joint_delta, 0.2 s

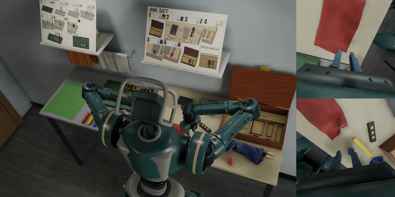R joints 95 29 -110 127 81 -74 42, 317 -76 106, 3 0 -100, 83 -55 2, 28. L joints 87 55 -112 135 68 -74 -5, 307 187 73, 5 0 -100, -100 -2 -5, 25. Torso joints 430. Base. Camera -568 -419 1512, 56 36 -75, 39 -91 -15

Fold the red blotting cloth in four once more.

R491467498491488504463500 L497508495501493506483500 B500500500
